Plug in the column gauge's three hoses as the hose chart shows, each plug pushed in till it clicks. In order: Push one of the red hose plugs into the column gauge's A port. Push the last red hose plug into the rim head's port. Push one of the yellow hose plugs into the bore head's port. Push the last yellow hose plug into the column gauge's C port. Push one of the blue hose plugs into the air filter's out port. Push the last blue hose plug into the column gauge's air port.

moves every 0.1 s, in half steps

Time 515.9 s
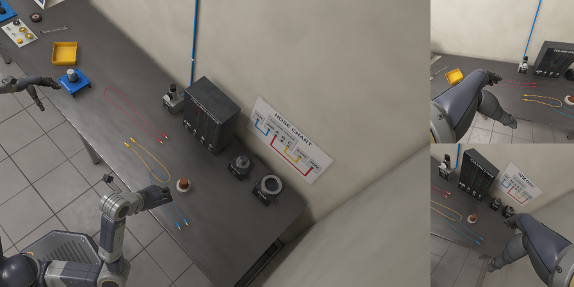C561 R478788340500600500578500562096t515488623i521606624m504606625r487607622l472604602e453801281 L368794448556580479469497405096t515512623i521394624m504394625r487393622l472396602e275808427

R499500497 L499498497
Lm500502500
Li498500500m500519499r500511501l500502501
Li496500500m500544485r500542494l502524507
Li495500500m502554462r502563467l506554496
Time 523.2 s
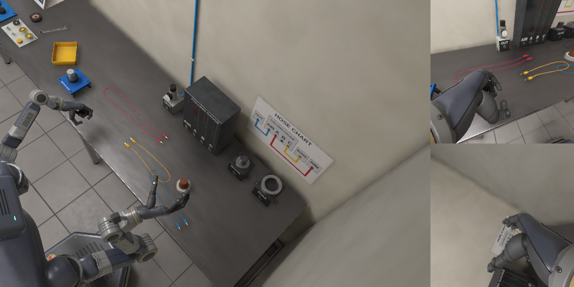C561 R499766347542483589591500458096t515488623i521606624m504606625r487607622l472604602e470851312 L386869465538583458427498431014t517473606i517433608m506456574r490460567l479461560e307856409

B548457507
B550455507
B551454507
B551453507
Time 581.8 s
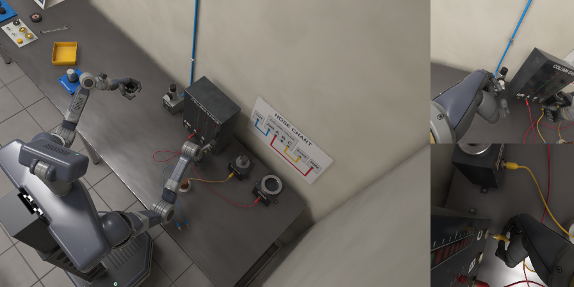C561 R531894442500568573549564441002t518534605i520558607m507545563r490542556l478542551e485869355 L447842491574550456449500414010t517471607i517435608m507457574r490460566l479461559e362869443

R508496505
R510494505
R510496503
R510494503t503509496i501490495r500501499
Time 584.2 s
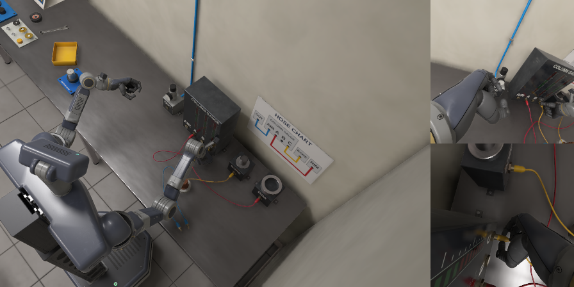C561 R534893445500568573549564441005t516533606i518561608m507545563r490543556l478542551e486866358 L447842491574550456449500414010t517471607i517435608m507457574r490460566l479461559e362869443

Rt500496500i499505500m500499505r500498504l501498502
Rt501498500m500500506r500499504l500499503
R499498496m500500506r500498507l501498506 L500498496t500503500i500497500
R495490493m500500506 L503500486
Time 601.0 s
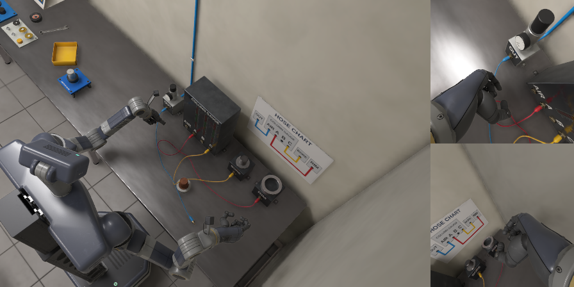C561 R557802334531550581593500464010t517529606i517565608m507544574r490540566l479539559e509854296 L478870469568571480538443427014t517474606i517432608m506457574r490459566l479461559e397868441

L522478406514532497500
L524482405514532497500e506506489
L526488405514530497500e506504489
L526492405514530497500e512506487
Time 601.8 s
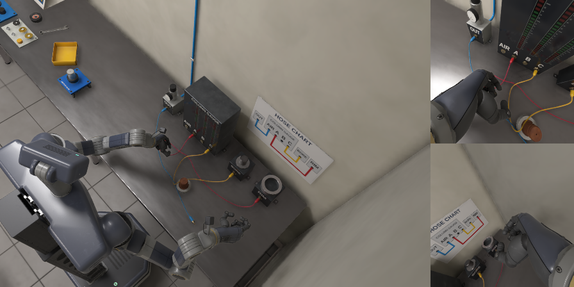C561 R557802334531550581593500464010t517529606i517565608m507544574r490540566l479539559e509854296 L490867426557575466496461408014t517474606i517432608m506457574r490459566l479461559e403871434

L530502405514532497500e527496487
L530504405514532497500e529494487
L531508407514530497500e531492486
L529512408515530499500e533488485
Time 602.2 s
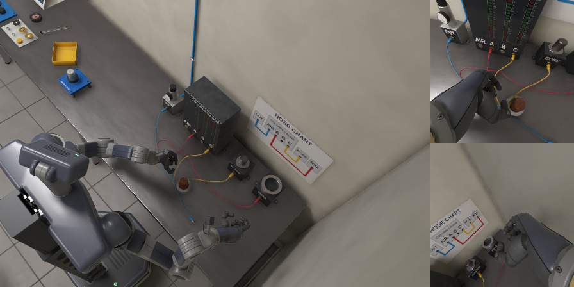C561 R557802334531550581593500464010t517529606i517565608m507544574r490540566l479539559e509854296 L497868405550578462474472408014t517474606i517432608m506457574r490459566l479461559e410869431

L531514407515532499500e534488483
L531516409515532499500e535488480
L531520409515532499500e537486479
L531526409515532499500e536486478
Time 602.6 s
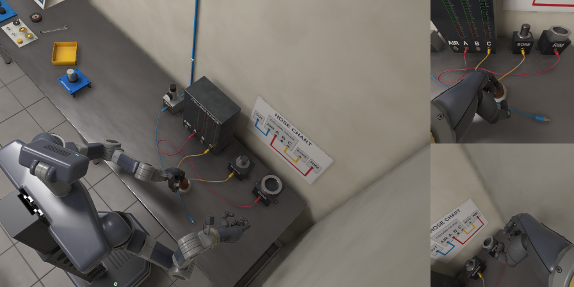C561 R557802334531550581593500464010t517529606i517565608m507544574r490540566l479539559e509854296 L505873384540582460451482414014t517474606i517432608m506457574r490459566l479461559e418866427

L530532411515530499500e535486474
L530538416515530499500e530488473
L529546420515532499500e526492473
L526550434515532499500e519496478
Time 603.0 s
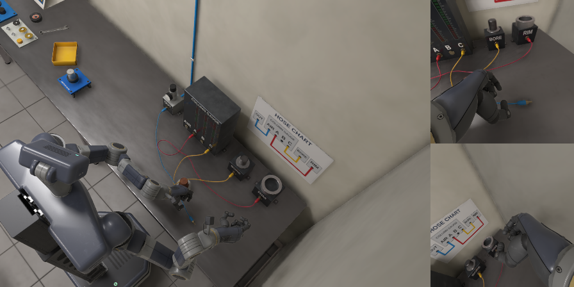C561 R557802334531550581593500464010t517529606i517565608m507544574r490540566l479539559e509854296 L512883366531587461432492427014t517474606i517432608m506457574r490459566l479461559e425863421

L519550454514530497500e508498488
L511542472512526498500
L504528488508518499500
L499516496504510499500
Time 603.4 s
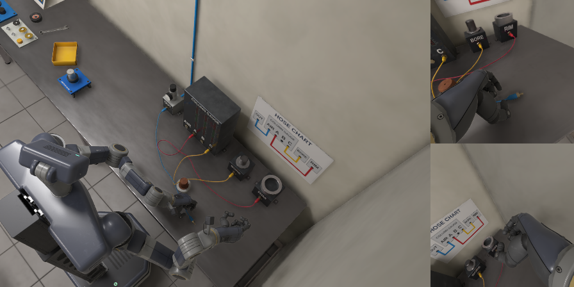C561 R557802334531550581593500464010t517529606i517565608m507544574r490540566l479539559e509854296 L514891360525590464421498439014t517474606i517432608m506457574r490459566l479461559e427863419

hold
hold
hold
L503504497
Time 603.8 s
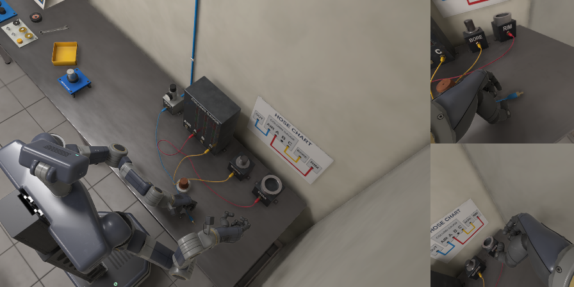C561 R557802334531550581593500464010t517529606i517565608m507544574r490540566l479539559e509854296 L514892360525590464420498440014t517474606i517432608m506457574r490459566l479461559e426864419

L506510493
L511516489500502500500
L512522487500504500500
L511526485
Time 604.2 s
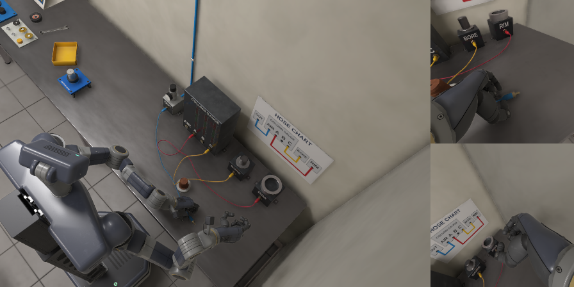C561 R557802334531550581593500464010t517529606i517565608m507544574r490540566l479539559e509854296 L517896358524590463419498441014t517474606i517432608m506457574r490459566l479461559e427864417

L508528488499502498500
L505524492499502498500
L502520495500502500500
L500512496
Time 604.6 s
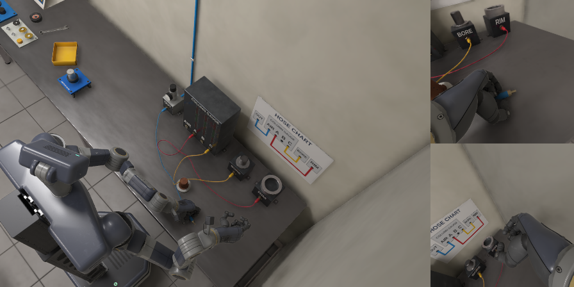C561 R557802334531550581593500464010t517529606i517565608m507544574r490540566l479539559e509854296 L519901356524590463418498442014t517474606i517433608m506457574r490459566l479461559e427864415

L499506498
L499506498
hold
hold
L497504499t500496500i500503501
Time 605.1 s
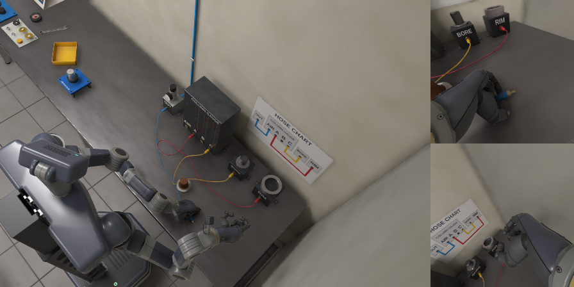C561 R557802334531550581593500464010t517529606i517565608m507544574r490540566l479539559e509854296 L519902356525589463418499442014t517474606i517433607m506457574r490459566l479461559e428864414

L496502500t500495500i500504501
hold
Li500505500
Lt500498500
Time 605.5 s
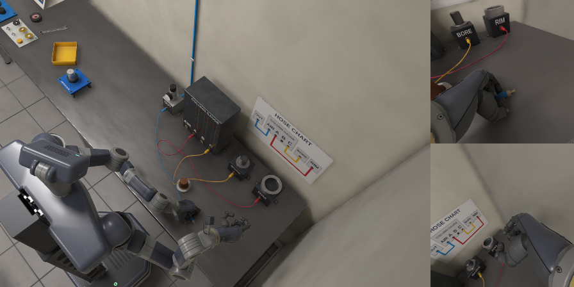C561 R557802334531550581593500464010t517529606i517565608m507544574r490540566l479539559e509854296 L519902356525590463418499442006t517469606i518438607m506457574r490459566l479461559e428864414

Lt500498500i500504500
Lt500497501i500504501
Li500502501
Lt500499499i500501499m500500499
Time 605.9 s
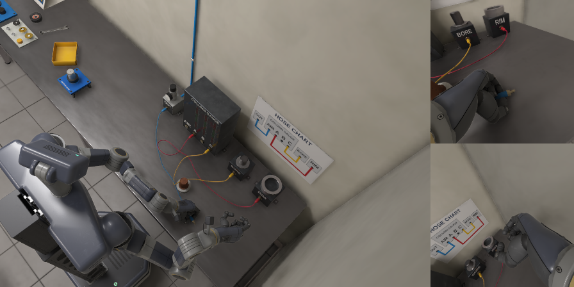C561 R557802334531550581593500464010t517529606i517565608m507544574r490540566l479539559e509854296 L519901356525589463418499442003t518467607i518441608m506457574r490459566l479461559e428864414

Lt501496497i501504497m500500497r500500497l500500498
L497502499t501492495i502508495
L495492498t502485492i503514492m500500497r500500497l500500497
L491478499t503480488i504518488m500500497r500500497
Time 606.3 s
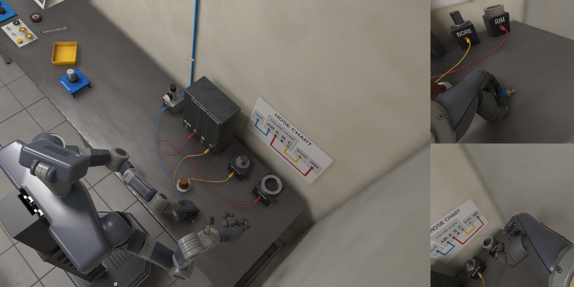C561 R557802334531550581593500464010t517529606i517565608m507544574r490540566l479539559e509854296 L518901356524590463418498442001t518465605i519442606m506457571r490459562l479461557e428864414

L481458501497496499500t502484492i503514492m500500497l501499498e502492512
L467442504494490500500t501487494i502512494m500500497r500500497l501499498e499494513
L449438513489480500500t501490496i502510496m500500497l501499498e488506513
L433444521487470501500t501488494i502512494m500500497r500499497l500500498e478518510
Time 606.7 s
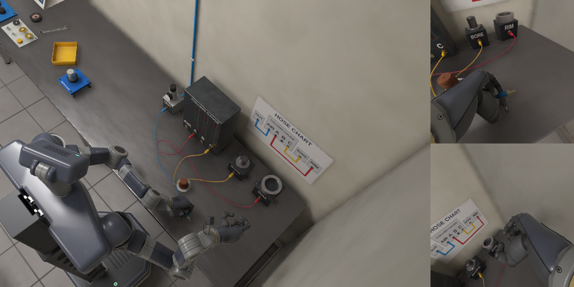C561 R557802334531550581593500464010t517529606i517565608m507544574r490540566l479539559e509854296 L510889357529587460425495434001t518465606i518442607m506457566r490459559l479459554e426864417

L422454530487466501500t502485492i503515492m500500497l500500498e469526510
L418464538485466501500t502483490i503517490m500500497r500499498l500500498e459530509
L419474546485468501500t503481488i504518488m500499498r499499498l500499498e450532510
L425482555485468501500t503479487i504520486e446534510
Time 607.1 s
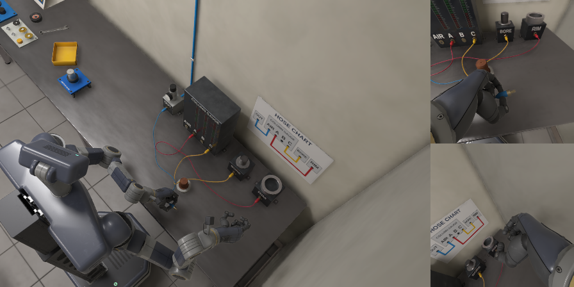C561 R557802334531550581593500464010t517529606i517565608m507544574r490540566l479539559e509854296 L493881366539583460444486418001t518465606i519442607m506456563r490458557l478459551e417871419

L433490566485466501500m500499499r500499499e442534510
L446494576485466501500r500499499e437532509
L459498584485466501500e438528507
L470502591485466501500e442524505
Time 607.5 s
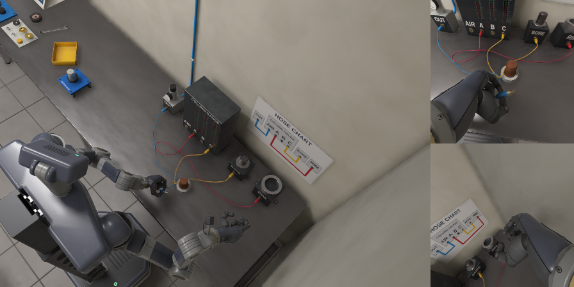C561 R557802334531550581593500464010t517529606i517565608m507544574r490540566l479539559e509854296 L483880384549578461466476409001t517465606i519442607m506455562r490457556l478459551e403878421

L482506593485466501500t503481488i504518487e449518502
L488506592485466501500t502485492i503515491m500499499r500499499l500499499e460514501
L494508590485466501500t502489495i502511494e468510501
L498508591485466501500t502491496i502509495e477506502
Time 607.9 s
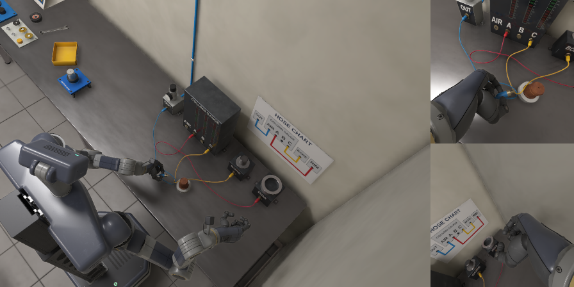C561 R557802334531550581593500464010t517529606i517565608m507544574r490540566l479539559e509854296 L482882404557575466491465407002t518465606i518442607m506454562r490456555l478458550e394881421

L503510591487468501500e485500506
L507510591487468499500t501490495m500501501e493498509
L509510591487466499500e501496513
L511512590485466501500e508492516
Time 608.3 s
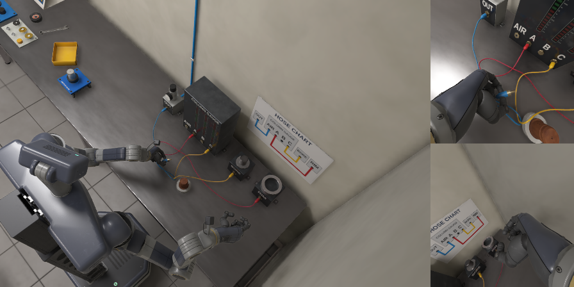C561 R557802334531550581593500464010t517529606i517565608m507544574r490540566l479539559e509854296 L484884425565571474514455412002t518465606i519442607m506455562r490456555l478458550e392881423

L515514589485466501500e512488519
L517514588487466499500
L516516586487466499500
L518518585485468501500t502488494i502512493r500500501l500501501
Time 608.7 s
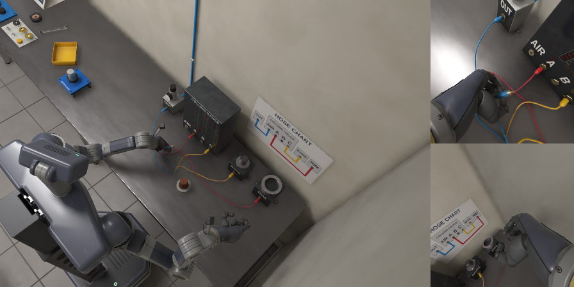C561 R557802334531550581593500464010t517529606i517565608m507544574r490540566l479539559e509854296 L489888445570569483535445424002t518465606i519442607m506455562r490456555l478458550e395879427

L524518585485468501500t501490495i501509494
L527518582485466501500i501511494
L527516571487466499500t502487493i501513492e535470525
L528514556487468499500t503485491i502514491
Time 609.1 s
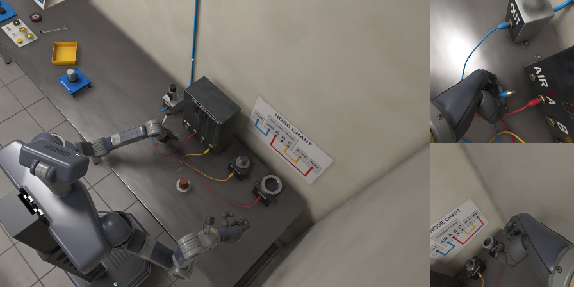C561 R557802334531550581593500464010t517529606i517565608m507544574r490540566l479539559e509854296 L495892462573568494553438442002t517465606i520442607m506455562r490457556l478459551e402873432

L525510542491476499500t503482490i502516489
L522506530494486500500t503480488i503518488
L516500520t503481489
L509498512t503486492i503514492m500499499r499500499l500499499
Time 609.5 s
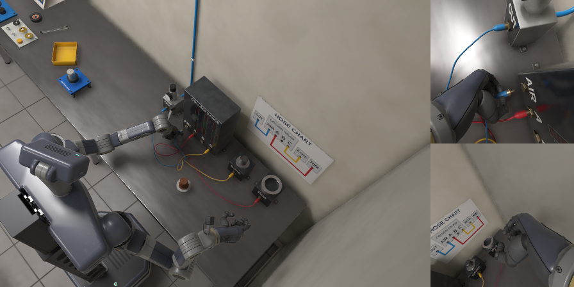C561 R557802334531550581593500464010t517529606i517565608m507544574r490540566l479539559e509854296 L500894468573568497558436450001t518465606i518442607m506455562r490457556l478458551e408868434

L502500506t502490495i502510495
Lt502491495i502509495
Ll501500500
Lm500501501
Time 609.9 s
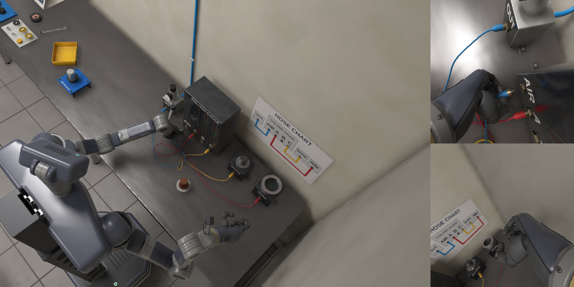C561 R557802334531550581593500464010t517529606i517565608m507544574r490540566l479539559e509854296 L501894469573568497558436450002t519466606i519442607m506454562r489457555l478458550e409867435

L498498501
L504498509502504499500
L508498516504510499500
L508498514502508499500
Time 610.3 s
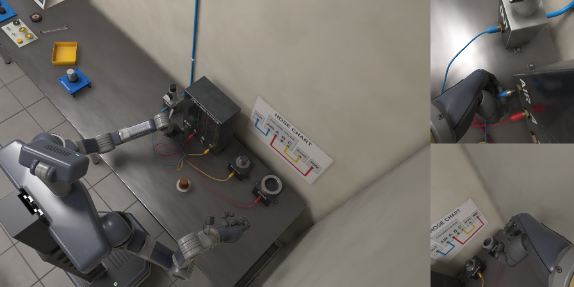C561 R557802334531550581593500464010t517529606i517565608m507544574r490540566l479539559e509854296 L502894471573568495555436446002t519466606i519442607m506455562r489457555l478458550e409866435

L506498510
L506496510
L506496510
L504496509
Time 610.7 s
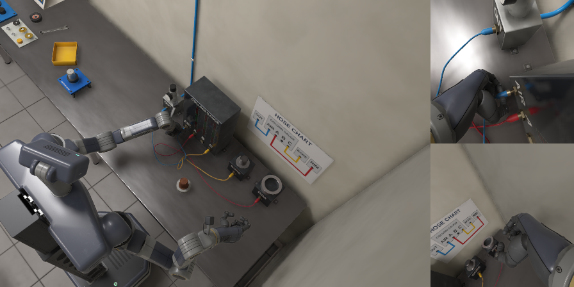C561 R557802334531550581593500464010t517529606i517565608m507544574r490540566l479539559e509854296 L504893473573568495555436446002t518466606i519442607m506455562r489457555l478458550e411865436

L504496509t502488494i502511493r500500501l500501501
Lt502486493i502513492
Lt502484492i502516490
Lt503482490i502518488
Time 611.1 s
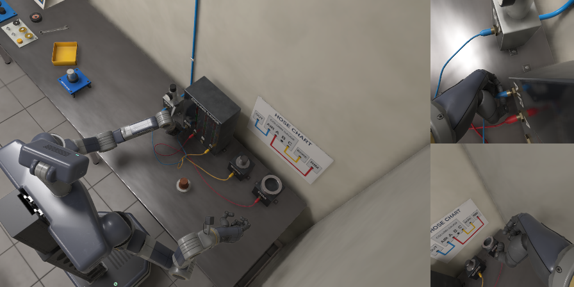C561 R557802334531550581593500464010t517529606i517565608m507544574r490540566l479539559e509854296 L504893474573568495555436446002t517465606i519442607m506455562r489457556l477459551e411864437

Lt504480488i503519486
Lt504478487i504520486
hold
L501496504t504479487
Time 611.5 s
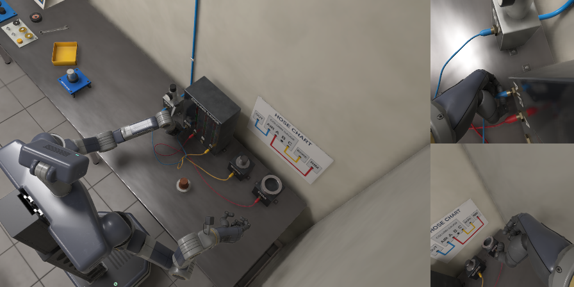C561 R557802334531550581593500464010t517529606i517565608m507544574r490540566l479539559e509854296 L504893474573568495555436446001t517465606i519442607m506455562r489457556l477459551e412864437

L505494507
L510492509
L513492512
L514492514
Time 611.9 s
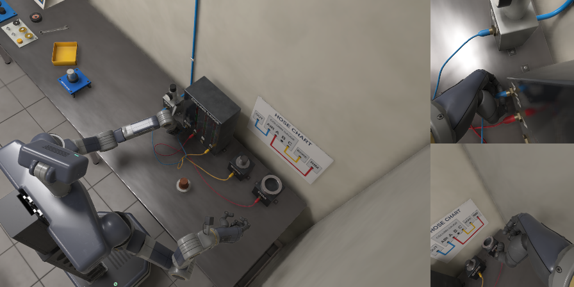C561 R557802334531550581593500464010t517529606i517565608m507544574r490540566l479539559e509854296 L506893475573568495556436447001t516465605i519442607m506455562r489457556l477459551e413863437

L514492514
hold
hold
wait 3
R500500504
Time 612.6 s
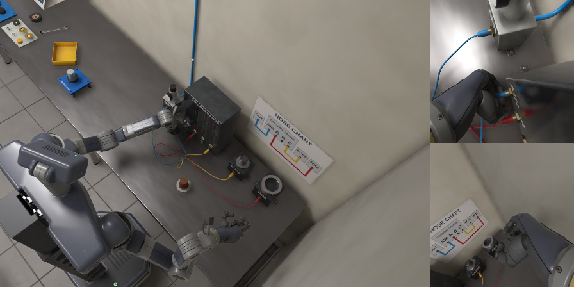C561 R557802334531550581593500464010t517529606i517565608m507544574r490540566l479539559e509854296 L506893475573568495556436447001t516464605i519442607m506455562r489457556l477459551e414862437

hold
hold
hold
L501496502t502488494i502512493
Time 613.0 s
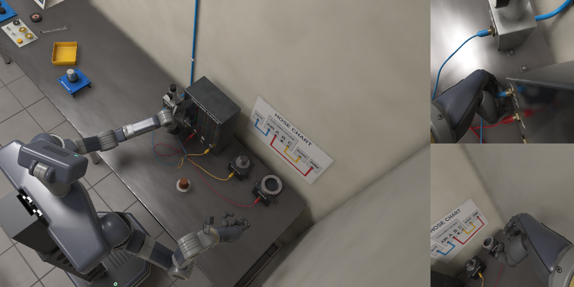C561 R557802334531550581593500464010t517529606i517565608m507544574r490540566l479539559e509854296 L506893475573568495556436447001t516464605i519442607m506455562r489457556l477459551e414862437

L492498497t500499500i500502500
L492500495t500501500i500499500
Lt500503501i500498500
Lt500504500i500497499
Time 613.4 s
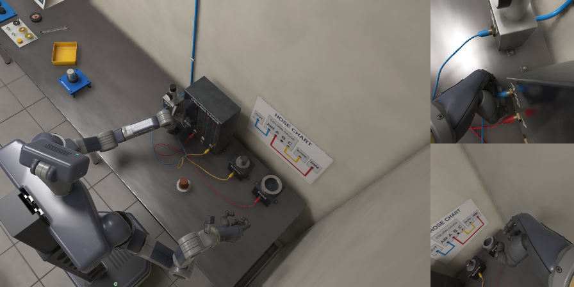C561 R558802335531550581593500464010t517529606i517565608m507544574r490540566l479539559e509854296 L505893474573568495555436446005t516467606i518440608m506455562r489457556l477459551e412863437

Lt500505500i500495500m500501502r500501502l500500501
Lm500501506r500502503l501502503
Lt501501500i499497500m500500507r501503504l501502505
Lm500500506r500501505l501501503
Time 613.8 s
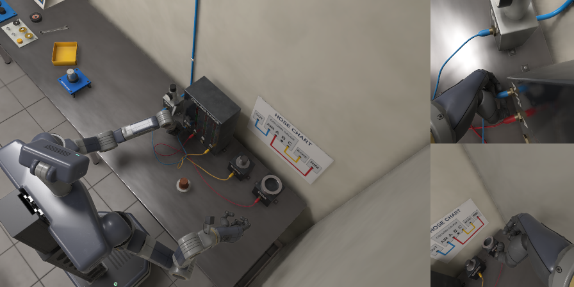C561 R557802335531550581593500464010t517529606i517565608m507544574r490540566l479539559e509854296 L505893474573568495555436446011t517471606i518435608m506456569r490460560l478461555e412863437

Lm500500506r500500504
R496498500 Lr500500504l501500502
R495496498 Lr500500502
Lr500500502
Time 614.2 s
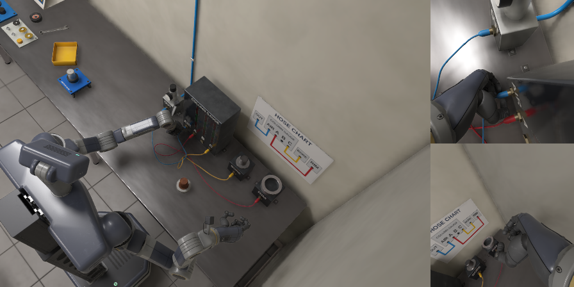C561 R557802334531550581593500464010t517529606i517565608m507544574r490540566l479539559e509854296 L505893474573568495555436446011t517471606i517434608m506456574r490459564l479461557e412863437

Li500501500r500500502l500500502
hold
hold
L492488497t500508502i499493500
L488476490l501500501
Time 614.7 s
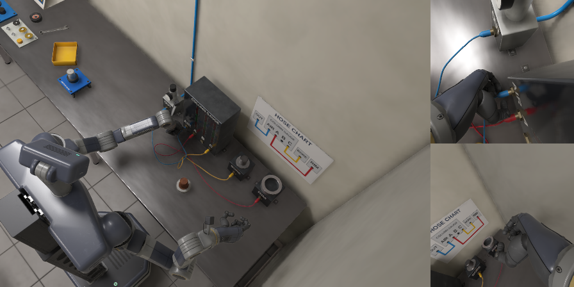C561 R557802334531550581593500464010t517529606i517565608m507544574r490540566l479539559e509854296 L504891474573568495555436446017t517475607i517431608m506456574r490459566l478461559e412864437

L477458479t500505500e488502509
L464444469
R496498500 L451436455501500497500
L443438445501498497500
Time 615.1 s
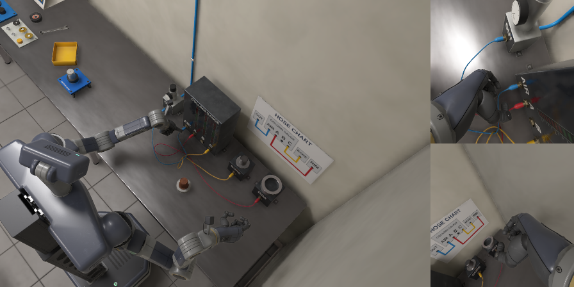C561 R557802334531550581593500464010t517529606i517565608m507544574r490540566l479539559e509854296 L496879465574567496554436446021t517478607i517428608m506456574r490459566l479461560e408866437

L443450447504494494500
L453464456508490493500
L469478469506492493500
L482486481503496497500
